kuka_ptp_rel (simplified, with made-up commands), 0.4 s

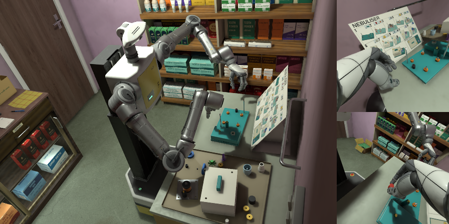R joints 47 30 -38 125 89 -89 -9, 433 10 131, -21 -1 -98, -19 98 3, 2, tips 16 37 134, 18 63 135, 7 48 68, -11 47 60. L joints 26 89 -48 131 58 -26 51, 529 300 108, -1 -38 -93, -94 31 -11, 32, tips 15 -27 134, 25 -74 136, 7 -75 135, -11 -43 71. Torso joints 665. Base. Camera 832 -1061 1168, -39 65 -65, 91 37 -18

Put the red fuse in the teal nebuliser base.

R: PTP_REL {A1 9.85, A2 -11.78, A3 -4.23, A4 -20.04, A5 1.42, A6 -1.61, A7 -12.46}
R: GRIP(0.0)
L: PTP_REL {A1 -0.04, A2 -0.02, A3 0.06, A4 0.08, A5 -0.17, A6 -0.08, A7 0.15}
L: GRIP(31.5)
